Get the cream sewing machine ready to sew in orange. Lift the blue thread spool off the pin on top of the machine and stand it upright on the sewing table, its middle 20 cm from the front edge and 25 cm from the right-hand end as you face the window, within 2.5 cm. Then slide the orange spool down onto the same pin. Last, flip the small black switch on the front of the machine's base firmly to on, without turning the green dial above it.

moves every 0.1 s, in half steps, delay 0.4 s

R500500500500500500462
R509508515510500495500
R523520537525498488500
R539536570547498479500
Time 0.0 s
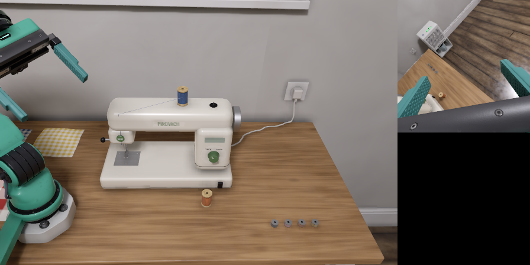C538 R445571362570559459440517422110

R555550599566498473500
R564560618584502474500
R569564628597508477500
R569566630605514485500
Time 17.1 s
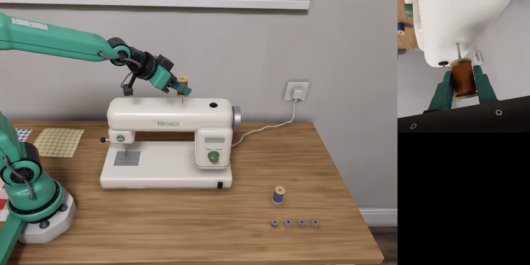C538 R496615445569563537453500588031

hold
hold
hold
hold
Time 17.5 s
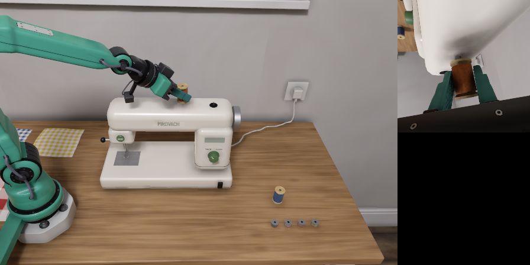C538 R496621445569563537453500588031

hold
R500502500500500500517
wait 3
R498496500500500500524
R488480495
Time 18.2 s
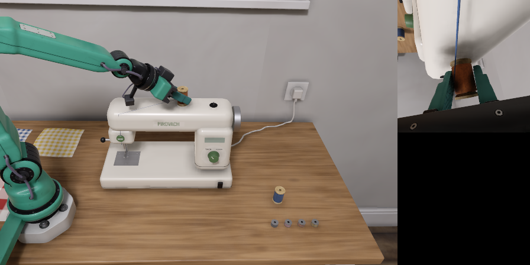C538 R496622445569563537453500588031

R475460486
R454442467500502502500
R438436444498506502538
R444450414498514504500
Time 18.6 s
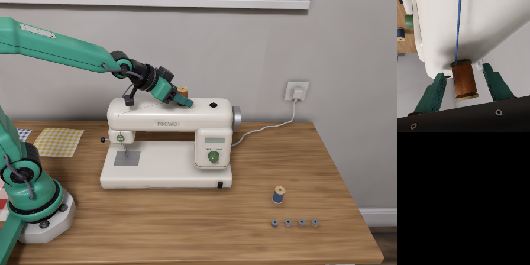C538 R496622445569563537453500588072

R464470390498524504500
R499500374498532504500
R531526368498538506500
R557552370498540506500
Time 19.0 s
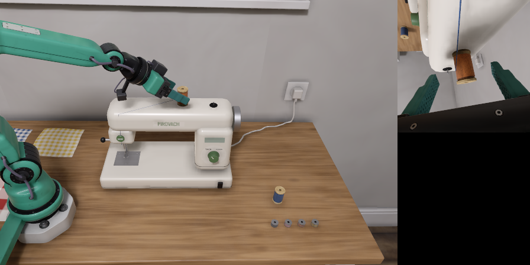C538 R490614440569563536454500589104

R574568379498538504500
R583582390498534504500
R588592402498530504500
R588602414498526504500
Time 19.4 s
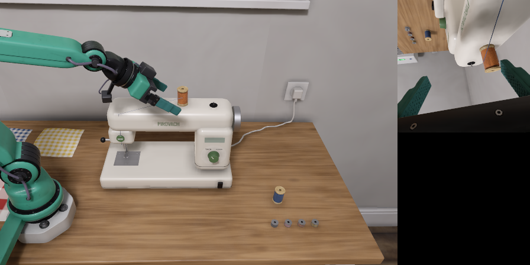C538 R489613422572565524469500595110

R587610424498522504500
R586616434498518502500
R582622444498514502500
R577628457500512502500
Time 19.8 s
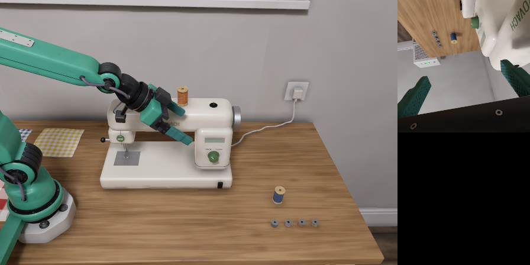C538 R501625407573567511485500599110

R572634467500508502500
R563640480500506502500
R555646490500502502500
R544648503500500502500
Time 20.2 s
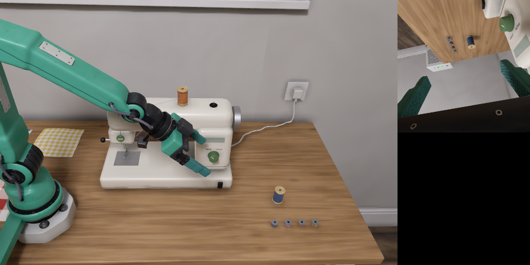C538 R514642398573569504494500600110

R533644514500496502500
R521624519500496502500
R511598519500496502500
R505564516500496502500
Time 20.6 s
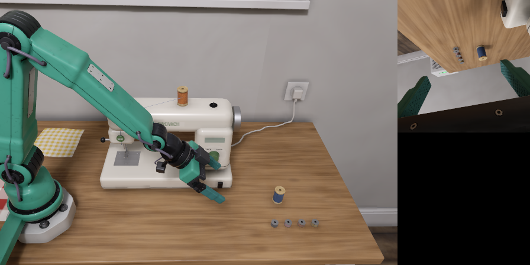C538 R523662395572570502497500600110

hold
hold
hold
hold
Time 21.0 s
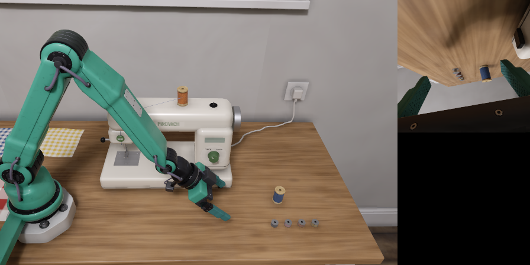C538 R527681397571570503496500600110

hold
R501502510500498500500
R499502520500496500500
R500502526500494500500
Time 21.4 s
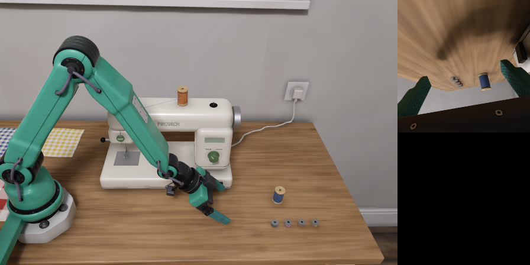C538 R527684398571571504495500600110

R500500524
R499500520500496500500
R499500518500496500500
hold
hold
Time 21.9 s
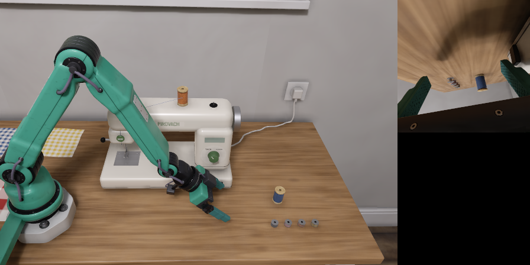C538 R527684401570571505492500600110

hold
hold
hold
R500496476500506500500
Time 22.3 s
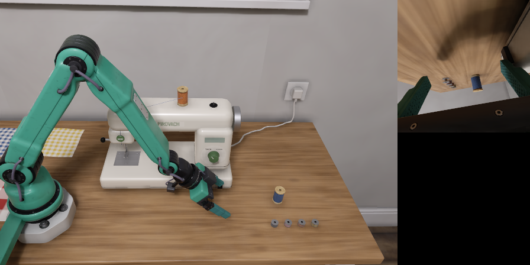C538 R527684403571571507491500600110

R502484448500512496500
R504458418499518490500
R505432403501520482500
R506422407499520478500
R505428422499516478500
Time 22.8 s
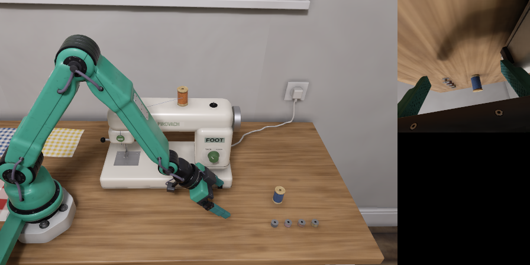C538 R527683401571570505493500600110

R504448448499512484500
R502470470
hold
hold
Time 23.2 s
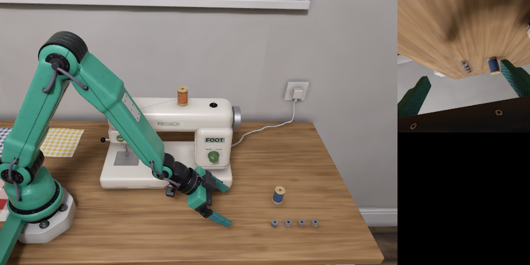C538 R528673388577563498502500600110

hold
R500500498
hold
hold
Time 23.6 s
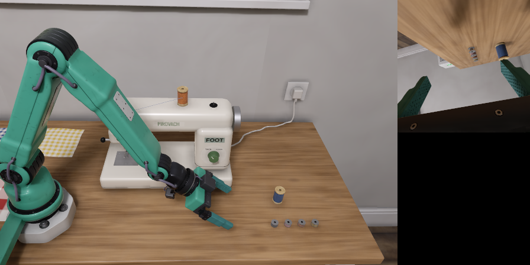C538 R528669384580560496505500600110

hold
hold
hold
hold
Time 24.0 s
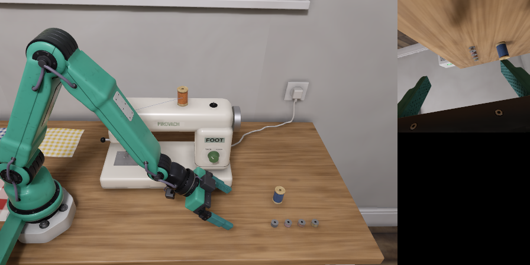C538 R528669384580560496505500600110

hold
hold
hold
hold
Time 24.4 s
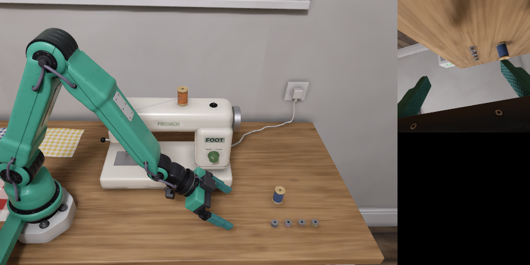C538 R528669384580560496505500600110

done
